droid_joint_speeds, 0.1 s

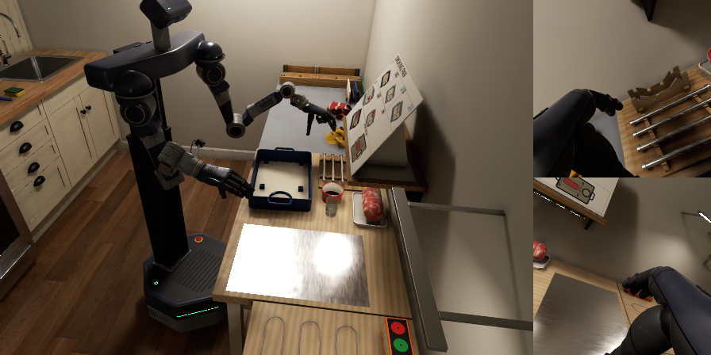R joints -31 14 59 126 30 -80 -25, 483 -234 222, 47 21 -85, 87 3 49, 96, tips 15 -12 123, 21 106 124, 4 106 125, -13 107 122, -28 104 102. L joints 54 24 -23 102 24 -72 1, 522 417 156, 31 -10 -95, -89 -38 -25, 96, tips 15 12 123, 23 -106 124, 6 -106 125, -10 -40 66, -21 -39 59. Torso joints 660. Base. Camera 1020 -1041 961, -38 72 -57, 88 47 1

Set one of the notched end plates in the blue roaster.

[0.01, -0.02, 0.01, 0.02, 0.03, -0.01, 0.00, 0.00, 0.000, 0.000, 0.000, 0.000, 0.000, 0.000, 0.000, 0.000, 0.000, 0.000, 0.000, 0.000, 0.000, 0.000, 0.000, 0.01, -0.01, 0.00, 0.03, 0.00, -0.01, 0.00, 0.00, 0.000, 0.000, 0.000, 0.000, 0.000, 0.000, 0.000, 0.000, 0.000, 0.000, 0.000, 0.000, 0.000, 0.000, 0.000, 0.000, 0.174, 0.105, -0.25]
